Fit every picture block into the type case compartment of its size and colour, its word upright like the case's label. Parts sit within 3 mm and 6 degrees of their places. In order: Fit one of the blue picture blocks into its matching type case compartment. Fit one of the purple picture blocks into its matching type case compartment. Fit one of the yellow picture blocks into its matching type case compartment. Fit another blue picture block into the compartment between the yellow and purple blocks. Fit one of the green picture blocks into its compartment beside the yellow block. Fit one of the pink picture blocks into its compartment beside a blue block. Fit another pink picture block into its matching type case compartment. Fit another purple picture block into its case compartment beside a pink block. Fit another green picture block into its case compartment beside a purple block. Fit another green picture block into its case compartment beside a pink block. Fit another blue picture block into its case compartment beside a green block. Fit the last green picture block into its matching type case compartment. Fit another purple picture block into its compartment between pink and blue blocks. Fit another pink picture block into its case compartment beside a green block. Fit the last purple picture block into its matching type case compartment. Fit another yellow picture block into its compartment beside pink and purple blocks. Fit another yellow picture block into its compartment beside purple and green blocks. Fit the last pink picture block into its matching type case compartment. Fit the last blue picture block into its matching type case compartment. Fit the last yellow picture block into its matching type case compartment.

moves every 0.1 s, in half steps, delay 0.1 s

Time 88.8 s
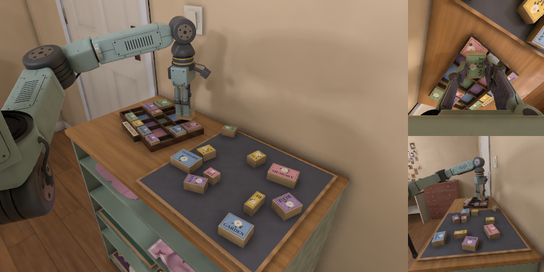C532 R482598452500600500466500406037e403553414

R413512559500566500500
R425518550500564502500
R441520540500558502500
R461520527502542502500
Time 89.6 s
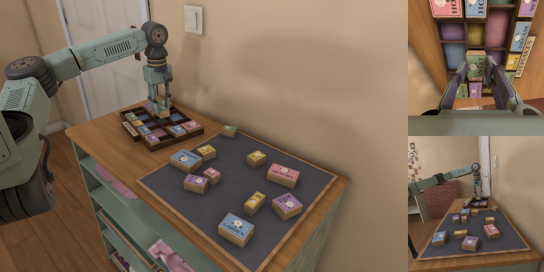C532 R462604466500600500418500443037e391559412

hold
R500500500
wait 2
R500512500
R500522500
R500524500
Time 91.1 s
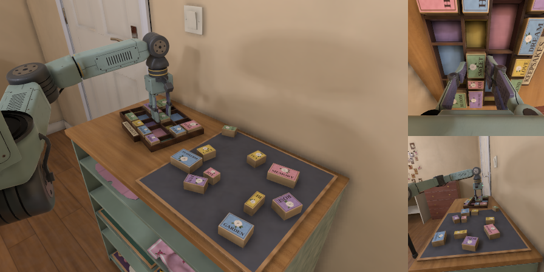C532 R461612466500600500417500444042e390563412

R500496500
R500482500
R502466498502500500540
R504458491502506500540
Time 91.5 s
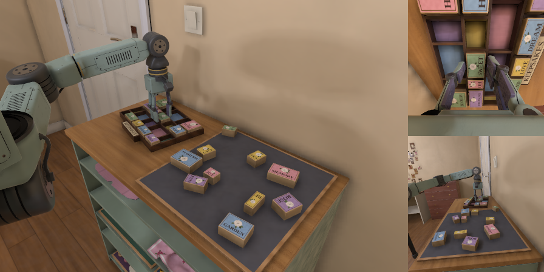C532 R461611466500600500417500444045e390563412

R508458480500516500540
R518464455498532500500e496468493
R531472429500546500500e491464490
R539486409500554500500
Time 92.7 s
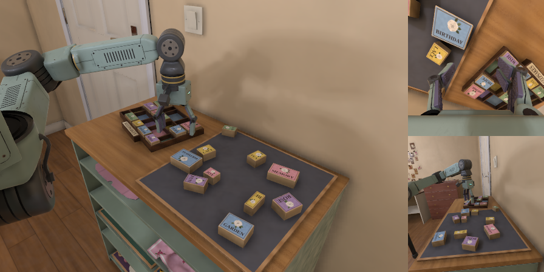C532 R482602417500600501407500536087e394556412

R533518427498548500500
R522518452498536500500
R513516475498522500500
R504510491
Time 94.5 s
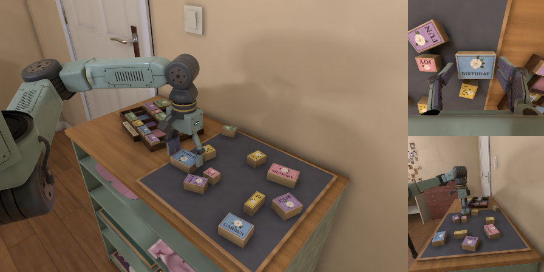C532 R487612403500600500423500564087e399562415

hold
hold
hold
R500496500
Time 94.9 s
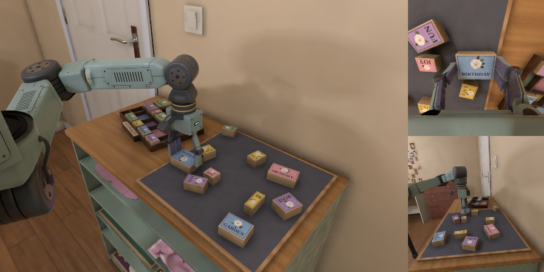C532 R488612403500600500423501564076e398562415

R500480500
R500462500500498500500
R499450504500490500500
R497450513500478502500
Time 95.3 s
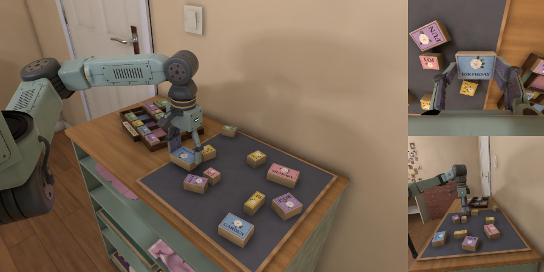C532 R488608403501600500422501563075e399560415

R493456532500456502500
R490466547500436500500
R487482560500426500500
R486494567500424500500
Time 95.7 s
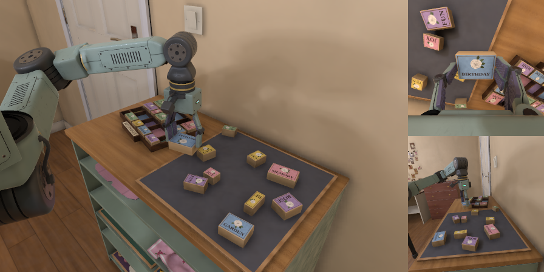C532 R486599409500600500408500538075e397554413

R485500569500424500500
R485500569502424500500
R485500569502426500500
R485500569502426500500
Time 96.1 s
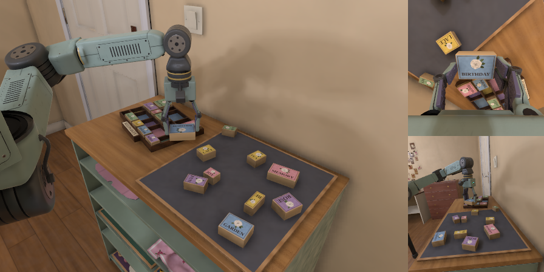C532 R484599423500600499401500484075e395551412

R483500569500424500500
R483500569500424500500
R485500571502424500500
R487500569502426502500
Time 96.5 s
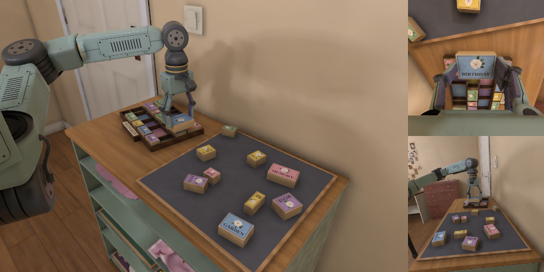C532 R480599437500600499424499435075e395549411

R485500569502424502500
R485500569500422500500
R487498569502426500500
R485500569502424500500
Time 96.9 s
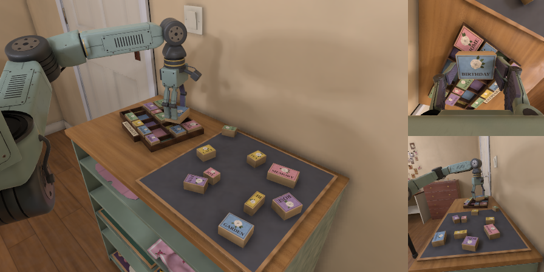C532 R477599451500600499469499405075e397547411

R485506569502424500500
R486512565502426500500
R487516558502428502500
R490520547502434502500
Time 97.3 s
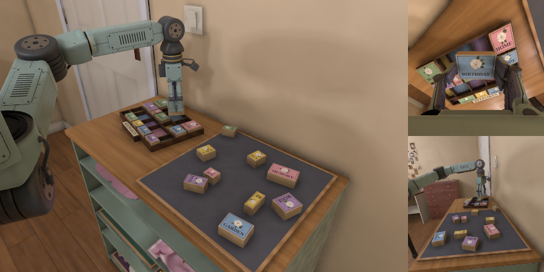C532 R474600466500600499523499403075e402547412

R493520530500454500500
R498518517500474500500
R499510506502488500500
R500506502
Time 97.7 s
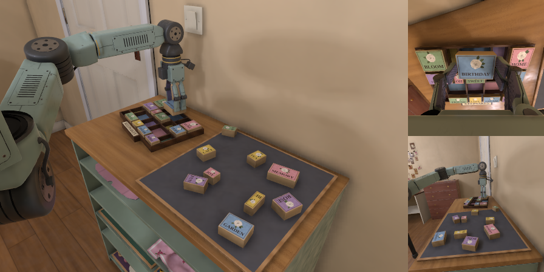C532 R473604473500600499555499417075e405548414

hold
hold
hold
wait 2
R500510500
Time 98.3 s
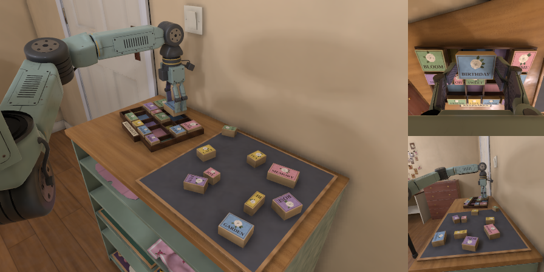C532 R473605473500600500557500418075e405549414

R500520500
R500524500
R500520500
R500518500
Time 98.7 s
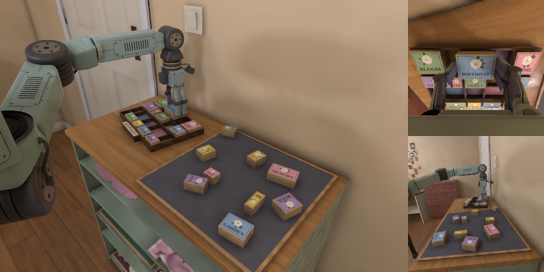C532 R473609473500600500557500418075e405551414

R500516500
R500516500
R500514500500500500510
R500508500500500500508
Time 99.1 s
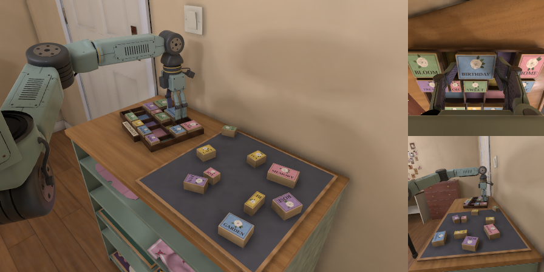C532 R473612473500600500557500418075e404552414

hold
hold
R502498500
R502484500
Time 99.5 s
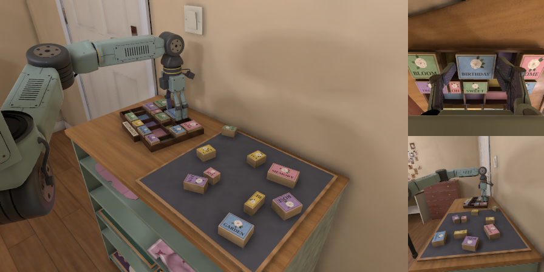C532 R473613473500600500557500418083e404552414

R502466500500502500460
R507456496500506498460
R518456490498514498460
R542464476498530498466
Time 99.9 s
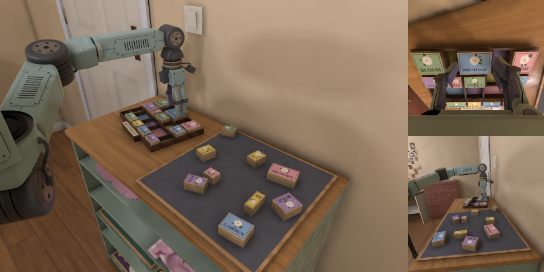C532 R474606473501600500554500416069e405550414

R567474460499544496500
R587482449499550494500
R594488444499552494500
R598492443501552494500
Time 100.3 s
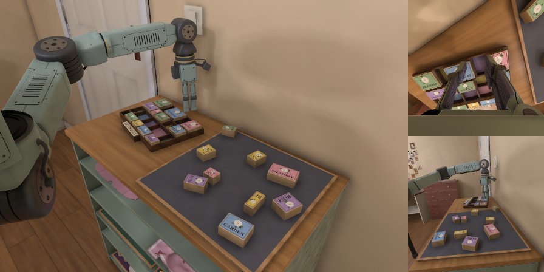C532 R488601464503600498526497403039e411548414

R598496443501550494500
R598502443501550494500
R596510445501550494500
R584516452503550493500
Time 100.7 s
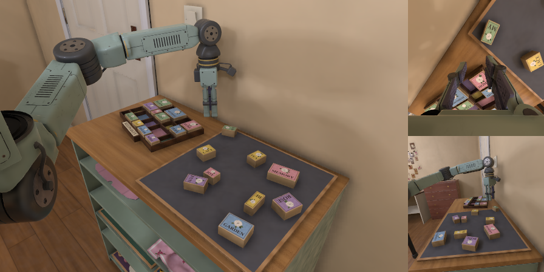C532 R508600452506600497489498401039e422549415

R569518460503544493500
R543518472501532496500
R525516484499520496500
R509510496
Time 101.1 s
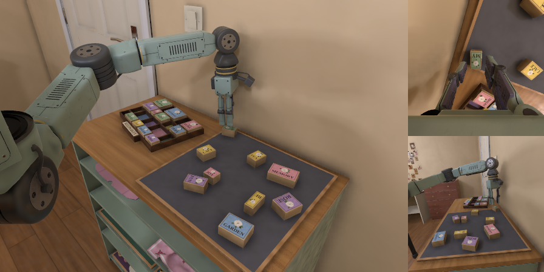C532 R521604445509600496462499407039e431552416

R504506499
hold
hold
hold
R498512500
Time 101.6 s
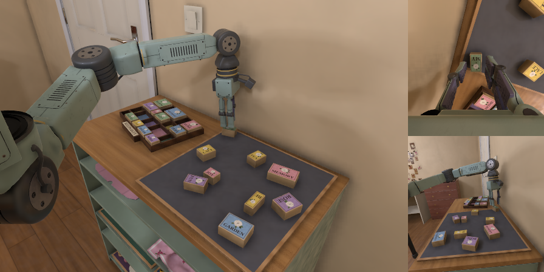C532 R522605444510599495461500408039e431554416

R498522500
R500528500
R500524500
R500516500
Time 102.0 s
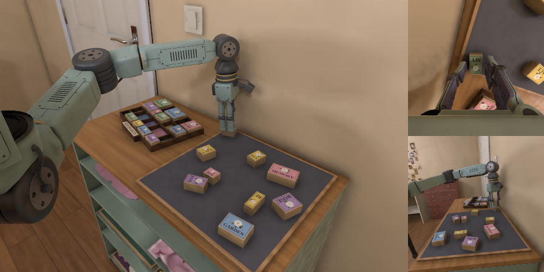C532 R521609444510599495461499408039e431555417

R500508500502500500478
R500504500
hold
hold
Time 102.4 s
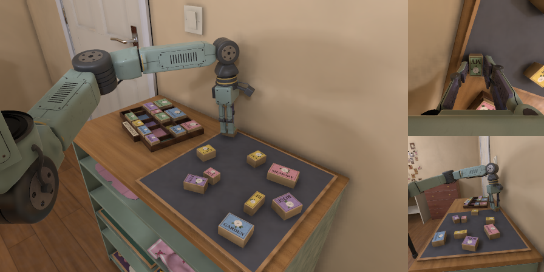C532 R521611444510599496461500408028e430556417

hold
hold
R500496500
R500480500
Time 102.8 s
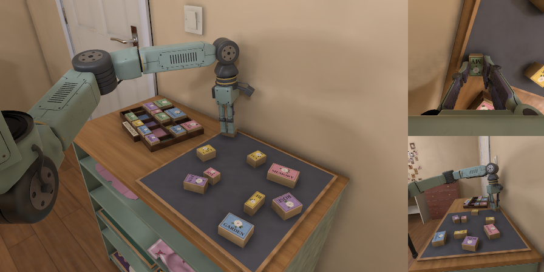C532 R521611444510599496461500408027e430556417

R500462500500502500500
R494450499500512500500
R487450497500524502500
R468458493503546503500
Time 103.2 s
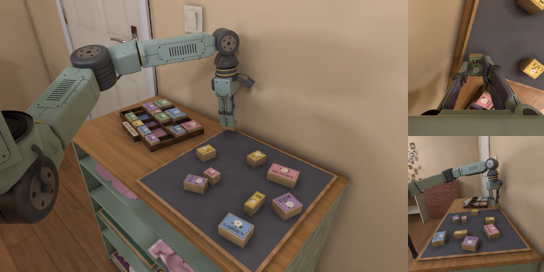C532 R520603444510599496456500410027e430553416

R450466489505566503500
R435482486505576503500
R429494485503578503500
R427502486501580504500
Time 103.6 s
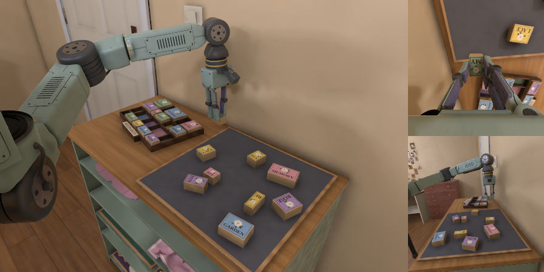C532 R510597442506600496420502440027e423551416

R427502484501582504500
R427500484499580504500
R426500482499580504500
R427502484497580505500e439488485
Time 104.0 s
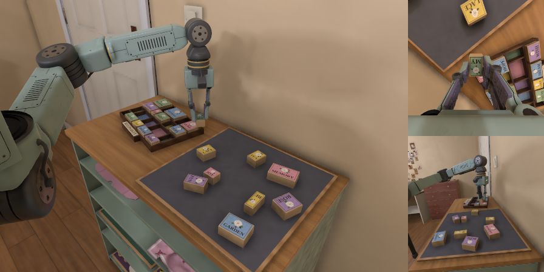C532 R495597439501600495400500493027e411552416

R427502484497580505500e443482482
R425506484497580503500e443496484
R429512483495580503500e443498482
R438518487495576503500e453490482
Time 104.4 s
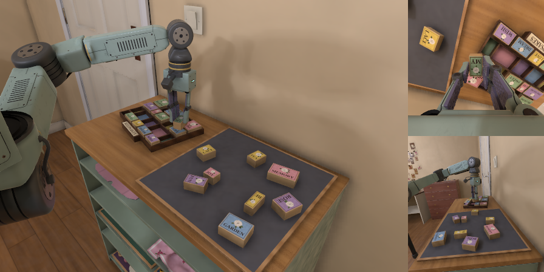C532 R479598436496600495412499548027e398551413

R450520489495570503500e464496486
R468520493494550501500e478512495
R481518496496530501500
R493510497
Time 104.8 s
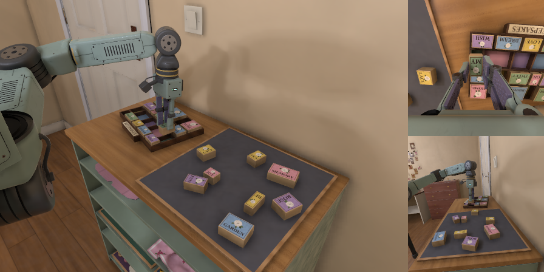C532 R470603434492599494442500581027e389552410

R498506498500504502500
hold
hold
hold
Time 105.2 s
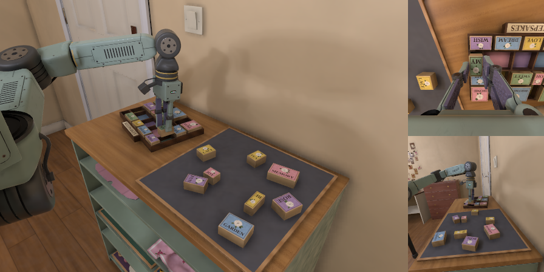C532 R470604434491599494443500582027e389552410

R500512500500500498500
R498522500
R498524500
R500518500
R502516500
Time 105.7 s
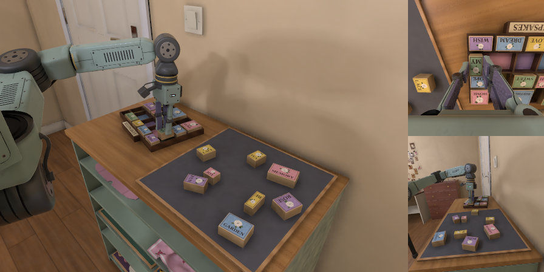C532 R469607434492599494443501582027e389554410

R500518500
R500516500
R500514500500500500510
R500508500502500500508
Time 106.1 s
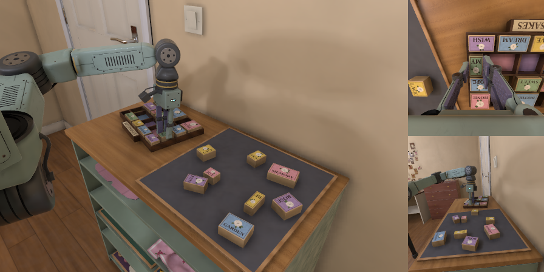C532 R469611434492599494443500582027e388556410

hold
hold
R500496500
R500482500
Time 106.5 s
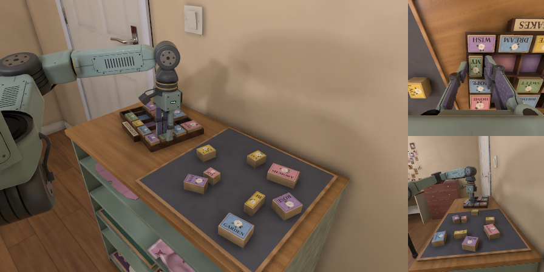C532 R469612434492600495443500582035e388557410

R502466498500500500532
R505458493500498500500
R508460482500492500500
R518464461502484498500
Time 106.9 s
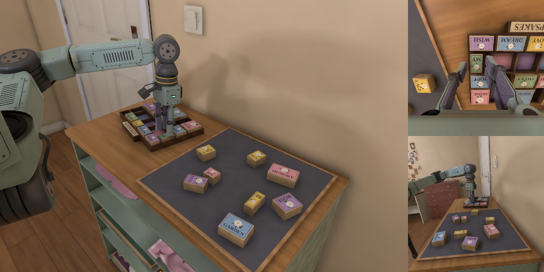C532 R470606433492600495443500582042e389554410

R529474440503478497500
R538484422504474499500
R542496413504472499500
R545500408503472497500
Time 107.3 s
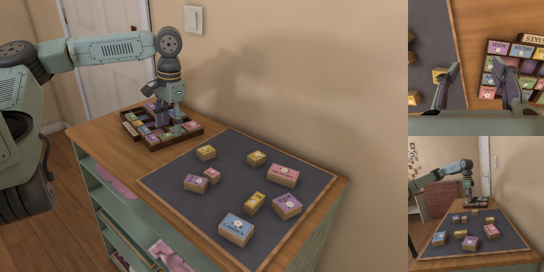C532 R475600422494600496432499573067e390549409

R543500408501474496500
R543502408501474496500
R545504408502472498500e541466501
R545506410502472498500e549486509
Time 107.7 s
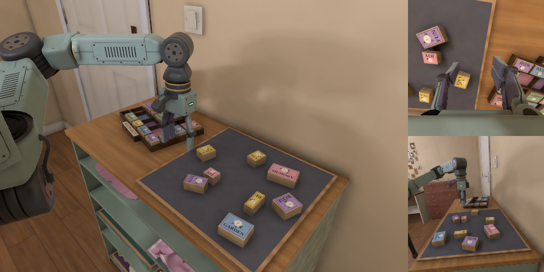C532 R484600403497600498419499558067e396544410

R543510410502472498500e553508519
R538516422501474496500e551508515
R529518438501476496500e544510513
R519518459502482498500e532520513
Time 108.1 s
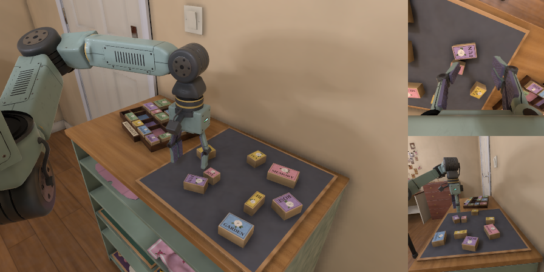C532 R492602385499600499409499541067e407542412

R512516479500490498500e521528512
R504512491e508518506
R502506498e501510504
hold
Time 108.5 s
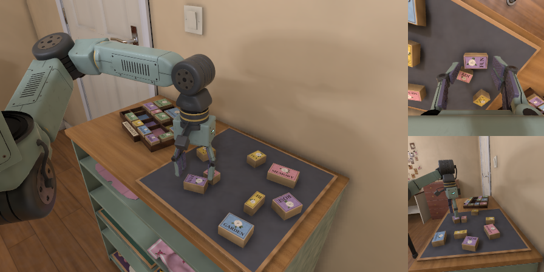C532 R495606379500600500406500533067e412546414

hold
hold
R500512500
R500522500
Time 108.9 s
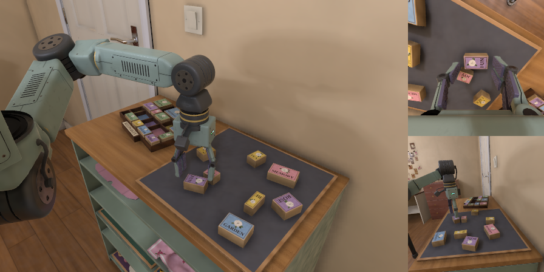C532 R495606379500600500406500533067e412547414

R500526500
R500522500
R500514498
R500508500
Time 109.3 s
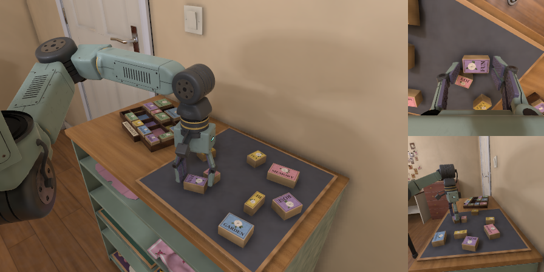C532 R495611379500600500406500533067e412549415

R500504500
hold
hold
R500500500500500500478
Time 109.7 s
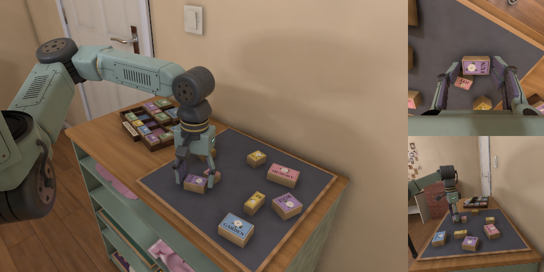C532 R495612379500600500406500533067e412549415

hold
hold
hold
hold
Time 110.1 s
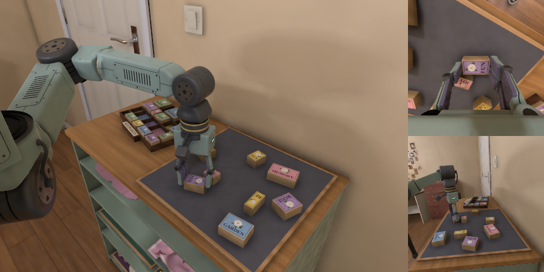C532 R495612379500600500406500533056e412549415

hold
R500496500
R500480500
R498462502
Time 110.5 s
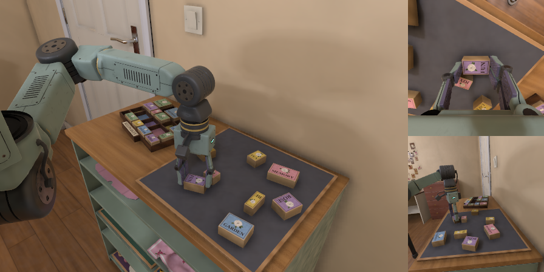C532 R495611379500600500406500533055e412549415

R498450511500496500500
R497450521500490500500
R491458549500478500500
R487470577500470500500
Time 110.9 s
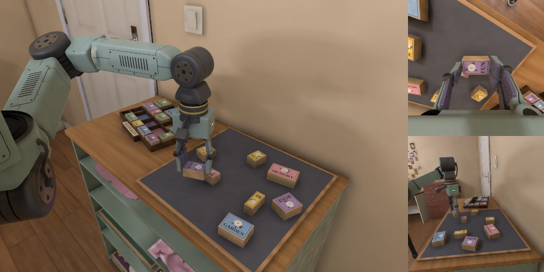C532 R495601382500600500404500529055e410545413

R484482600500466500500
R481494613500466500500
R479500617502464502500
R480502619502464502500
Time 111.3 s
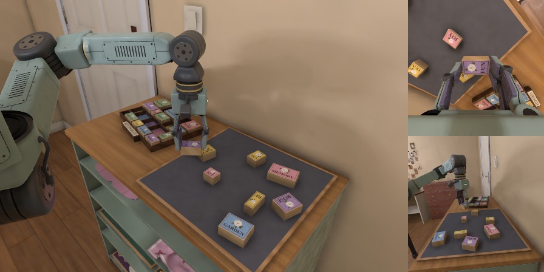C532 R491598403500600499400500505055e402545412

R481500617502466500500
R479500617502466500500
R479500616502466500500
R479502617502464502500
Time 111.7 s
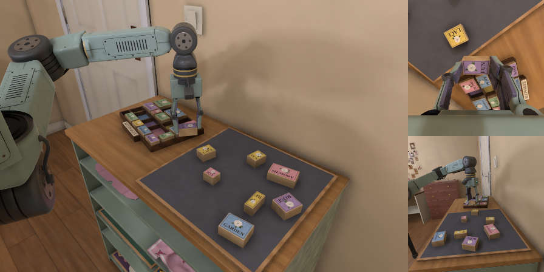C532 R487598427500600499402500480055e399547411

R481508613502464502500
R483512613502466500500
R484518600502468500500
R488520581502470500500
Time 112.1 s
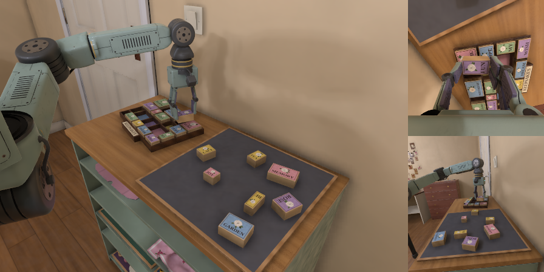C532 R483600451500600499410500456055e401549413

R494520553504478501500
R498518529504486499500
R500514510502494500500
R500508502
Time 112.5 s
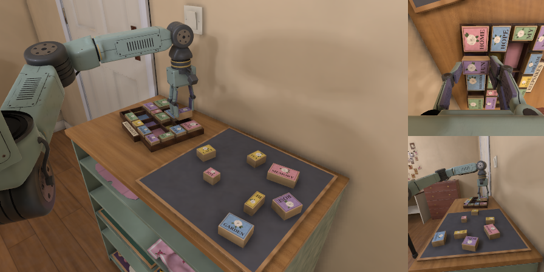C532 R482604460500600500417500444055e404551414

hold
hold
hold
R502510500
R502520498
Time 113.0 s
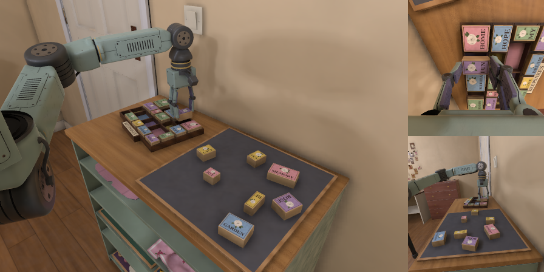C532 R482604460500600500418500443055e404551414

R502524498
R500520500
R498518500
R498518500
